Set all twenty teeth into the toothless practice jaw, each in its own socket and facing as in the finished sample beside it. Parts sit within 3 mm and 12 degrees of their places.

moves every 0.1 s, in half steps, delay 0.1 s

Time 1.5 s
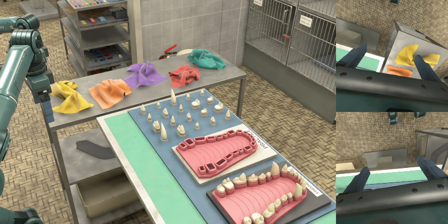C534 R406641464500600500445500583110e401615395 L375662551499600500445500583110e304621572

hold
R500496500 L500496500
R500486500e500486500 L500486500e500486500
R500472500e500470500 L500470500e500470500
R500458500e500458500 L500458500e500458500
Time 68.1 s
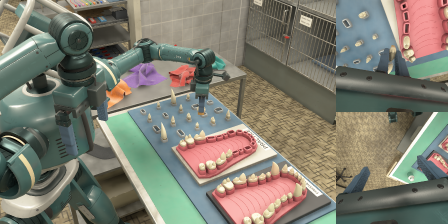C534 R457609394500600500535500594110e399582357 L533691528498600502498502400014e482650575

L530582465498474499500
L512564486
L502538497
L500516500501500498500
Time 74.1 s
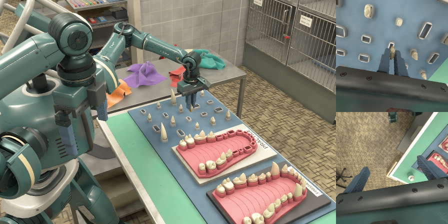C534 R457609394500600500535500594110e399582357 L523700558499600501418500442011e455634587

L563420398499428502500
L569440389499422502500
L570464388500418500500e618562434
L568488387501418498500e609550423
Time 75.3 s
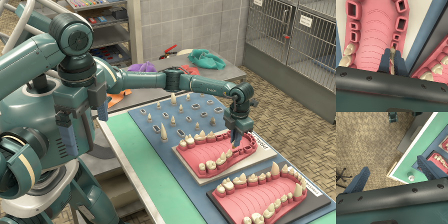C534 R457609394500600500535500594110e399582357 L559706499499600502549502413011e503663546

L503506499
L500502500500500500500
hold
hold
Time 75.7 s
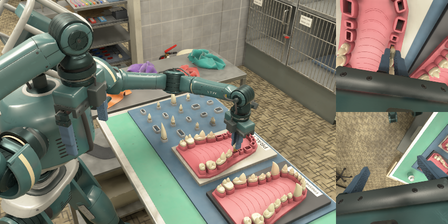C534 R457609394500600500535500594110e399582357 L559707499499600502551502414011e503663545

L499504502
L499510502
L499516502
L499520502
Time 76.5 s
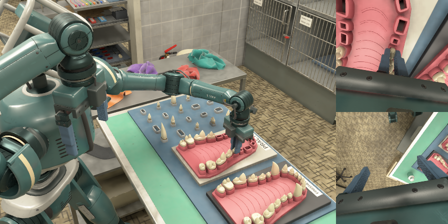C534 R457609394500600500535500594110e399582357 L559712499499600502550502414011e502665546

hold
hold
L500502500500500500510
L500502500500500500507
hold
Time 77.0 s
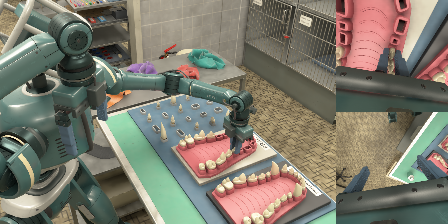C534 R457609394500600500535500594110e399582357 L559713499499600502550502414021e502665546

hold
L500494500
L500482500
L502466501
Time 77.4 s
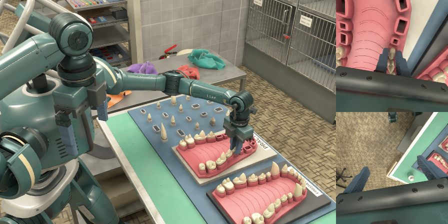C534 R457609394500600500535500594110e399582357 L559711499499600502550502414018e502665546

L501452503500502500500
L496454514500512500511
L490472534500528500500
L487488559500546500500
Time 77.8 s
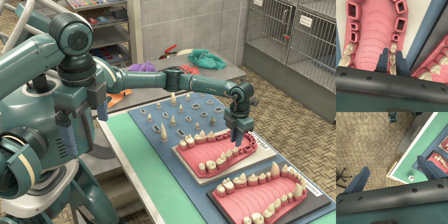C534 R457609394500600500535500594110e399582357 L558703503499600502542502409027e502661548

L483498580500564500500
L479500594500576500500
L475500599500582500500
L475500599500582500500
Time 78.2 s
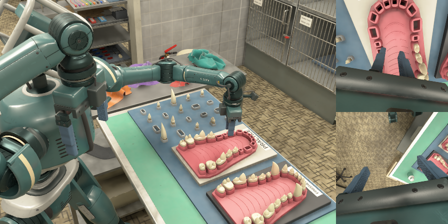C534 R457609394500600500535500594110e399582357 L554702521499600502492502400029e493658562

L475500599500582500500
L474502600500582500500
L474506600502584501500
L476520597502580501500
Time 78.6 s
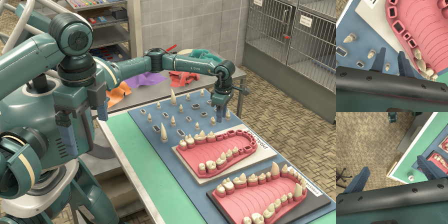C534 R457609394500600500535500594110e399582357 L548703542499600501437501422029e482652574

L480544588502572501500
L483554568500554500500
L490542541500534500500
L495524518500516500500
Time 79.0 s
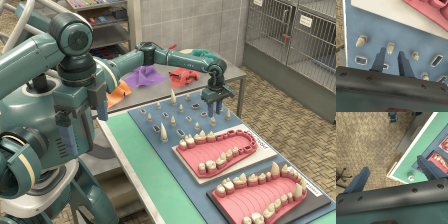C534 R457609394500600500535500594110e399582357 L545712557499600501412500453029e474649580

L498510506500506500500
hold
hold
hold
L501512498502500501500
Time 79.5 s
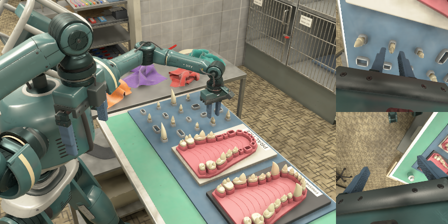C534 R457609394500600500535500594110e399582357 L545713558499600501410500456029e474649580

L501522498
L501528498
L502524501
L500516500
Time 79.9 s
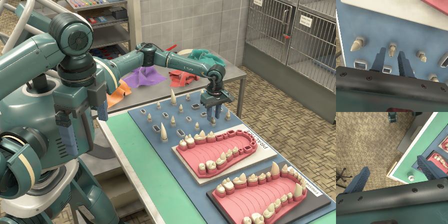C534 R457609394500600500535500594110e399582357 L545718557499600502410500456029e475651579

L500508500500500500471
hold
hold
hold
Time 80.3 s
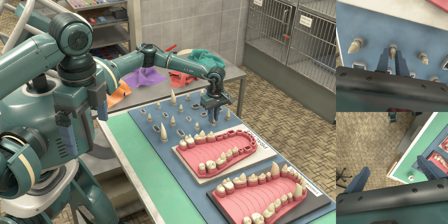C534 R457609394500600500535500594110e399582357 L545719557499600502410500456012e475651579

hold
hold
L500498500
L500488500
L501474498
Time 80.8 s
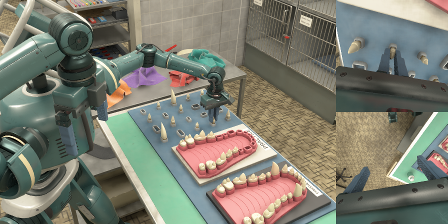C534 R457609394500600500535500594110e399582357 L545719557499600502410500456011e475651579

L501452496500496500500
L499438490500488500500
L502450475500468500500
L503474459500446500500
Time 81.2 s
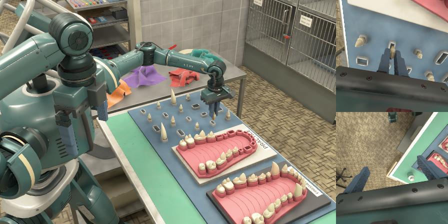C534 R457609394500600500535500594110e399582357 L545708556499600502413500450011e475650579

L504492443500430500500
L505498434498422499500
L505500431498416499500
L504500433500414500500
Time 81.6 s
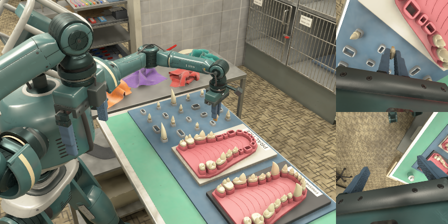C534 R457609394500600500535500594110e399582357 L546706544499600501449501414011e480653575

L505500434500414500500e532514473
L505500434500416500500
L504500440500422500500
L503502449500432500500
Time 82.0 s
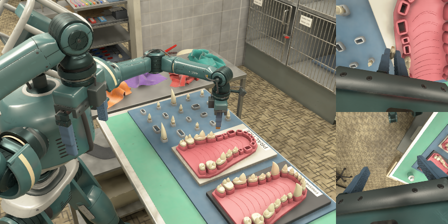C534 R457609394500600500535500594110e399582357 L547707530499600502508502400011e486656570

L502500465500452500500
L502500479500472500500
hold
L499500497
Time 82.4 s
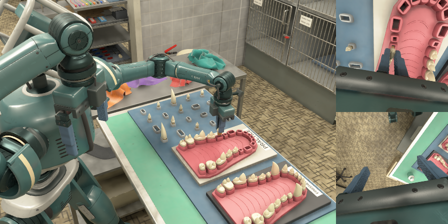C534 R457609394500600500535500594110e399582357 L547707523499600502538502407011e489658567

hold
hold
L500504500
L500510500500498500500
L500516500
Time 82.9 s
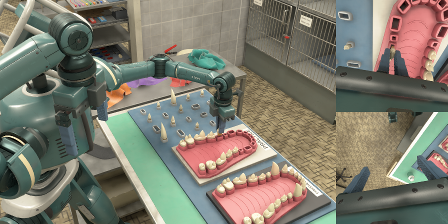C534 R457609394500600500535500594110e399582357 L547707523499600502538502407011e489658567

L500520500
L499522502
L500522500
L500514500
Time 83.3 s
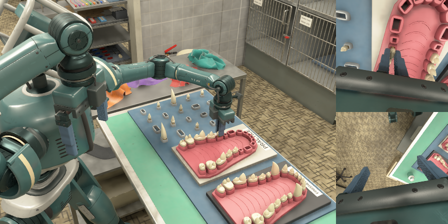C534 R457609394500600500535500594110e399582357 L547711523499600502538502408011e488659567

hold
hold
L500502500499500502510
L500502500499500502507
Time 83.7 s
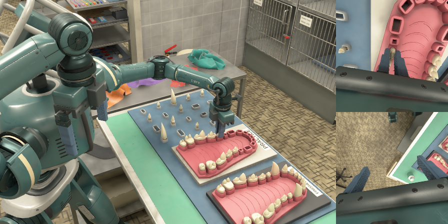C534 R457609394500600500535500594110e399582357 L547712523499600502539502408011e488659567

hold
hold
L500492500
L500480500
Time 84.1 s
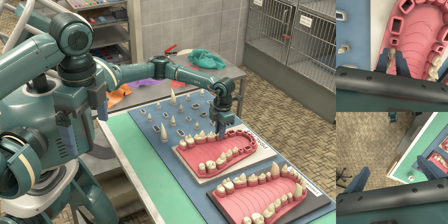C534 R457609394500600500535500594110e399582357 L547712523498600501539502408018e488659567

L499464502500502500500
L498450506
L492454526500514500512
L481474557500530500500
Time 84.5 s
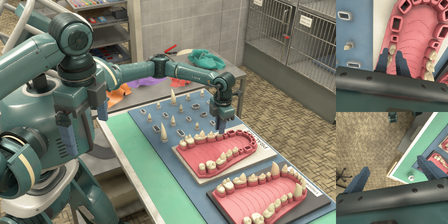C534 R457609394500600500535500594110e399582357 L547704524498600501537502407018e488657569

L471494591498548499500
L463500617498560499500
L458500633500568500500
L457498637500572500500
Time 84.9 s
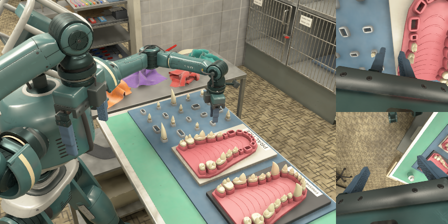C534 R457609394500600500535500594110e399582357 L541702544499600501501501400030e473647581

L457498637500574500500
L456500639500574500500
L453502639500574500500
L453502639500572500500e446464512
